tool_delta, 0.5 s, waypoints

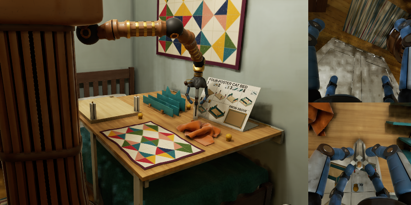R 302 519 1763, 0 100 0, 17 0 99, 46, tips 0 -32 179, 33 0 179, 0 33 179, -33 0 179. L -1023 605 1888, 0 100 0, 98 0 20, 195, tips 0 110 179, 110 0 179, 0 -110 179, -110 0 179. Base. Camera 645, 0 29 96, 100 -2 0

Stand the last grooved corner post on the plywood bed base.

R500499504499500500493t500504500i495500500m500495500r505500500 L500500500500500500500 B500500500
